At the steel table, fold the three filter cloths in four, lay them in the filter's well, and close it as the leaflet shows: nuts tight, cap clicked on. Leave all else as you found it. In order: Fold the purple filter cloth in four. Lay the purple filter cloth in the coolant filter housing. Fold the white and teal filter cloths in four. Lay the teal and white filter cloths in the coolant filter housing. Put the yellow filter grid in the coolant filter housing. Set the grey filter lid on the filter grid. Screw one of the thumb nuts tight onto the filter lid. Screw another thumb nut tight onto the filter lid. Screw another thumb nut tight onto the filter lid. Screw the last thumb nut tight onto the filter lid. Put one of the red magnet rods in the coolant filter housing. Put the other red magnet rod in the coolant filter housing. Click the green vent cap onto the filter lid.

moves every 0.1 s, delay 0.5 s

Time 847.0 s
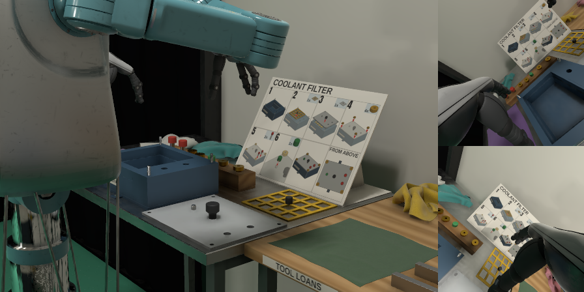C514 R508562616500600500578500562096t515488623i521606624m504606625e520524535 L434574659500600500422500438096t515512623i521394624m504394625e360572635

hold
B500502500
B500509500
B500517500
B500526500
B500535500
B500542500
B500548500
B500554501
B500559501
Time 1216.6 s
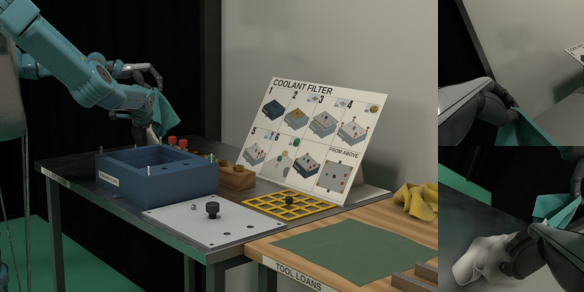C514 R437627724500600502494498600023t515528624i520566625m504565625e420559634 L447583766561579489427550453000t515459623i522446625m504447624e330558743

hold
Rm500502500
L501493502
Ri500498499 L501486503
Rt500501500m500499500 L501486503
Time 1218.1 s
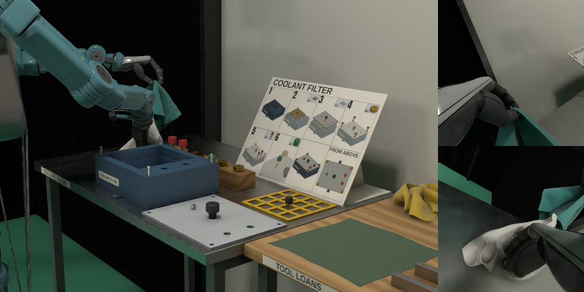C514 R437628724500600501494499600009t516536622i521559624m504562624e420559634 L447578767561578490428550453000t515459623i522447625m504447623e330557744

Rt500496501 L501493502
hold
hold
hold
hold
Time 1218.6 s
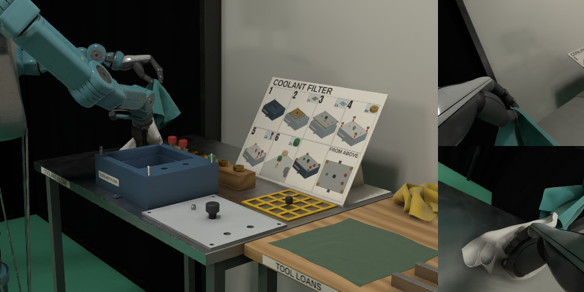C514 R437627724500600501494499600010t516535623i521559624m504562624e420559634 L447577767561578489427550453000t515459623i522447625m504447623e330556745

hold
hold
hold
hold
hold
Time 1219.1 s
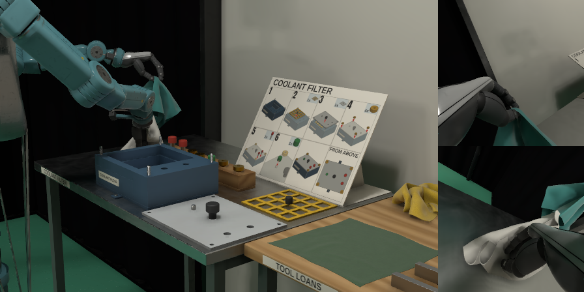C514 R437627724500600501494499600012t516534623i521560625m504561624e420559634 L447574767561579489427550453000t515459623i522447625m504447623e330556745

hold
hold
hold
Rt499497501
hold
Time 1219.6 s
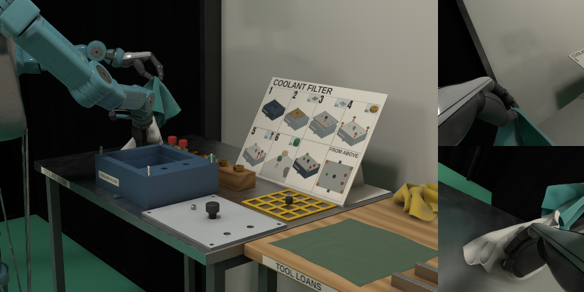C514 R437627724500600501494499600012t516534623i521560625m504561624e420559634 L447574767561578489427550453000t515459623i522447625m504447623e330556745

hold
hold
R500507497
hold
hold
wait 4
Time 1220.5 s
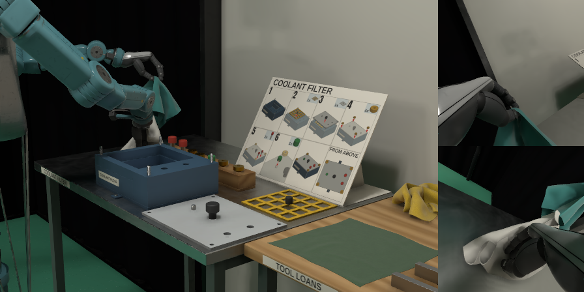C514 R437627724500600501494499600012t516534623i521560625m504561624e420559634 L447574767561578489427550453000t515459623i522447625m504447623e330556745

L500494501
L501489501
L501491501
R499507497
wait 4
L501492502e500495505
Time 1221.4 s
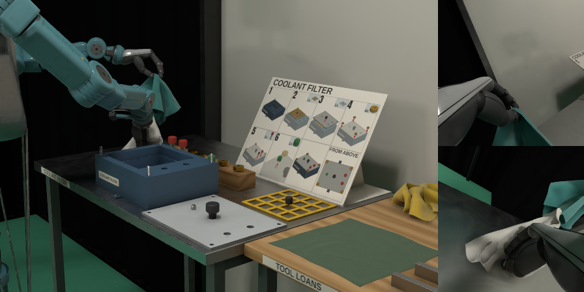C514 R437627724500600502494498600012t515534623i521560625m504561625e420559635 L447572767561579489427550453000t515459623i522447625m504447623e331555745

L501487502
L501489502
hold
hold
hold
